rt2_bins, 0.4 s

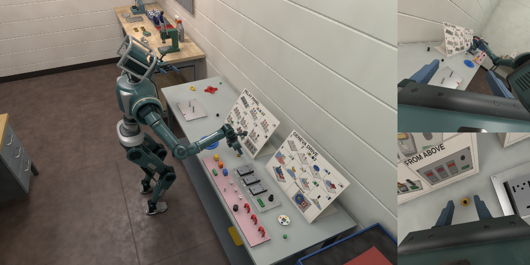R 549 -488 57, 44 -6 -90, -13 -99 0, 47. L 338 260 277, 42 -90 -14, -87 -44 22, 110. Base. Camera -117 -1519 1270, 26 70 -66, 93 -36 -1

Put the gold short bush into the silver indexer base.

0 129 129 107 127 127 128 166 128 128 128 128 128 128 0 128 128 128
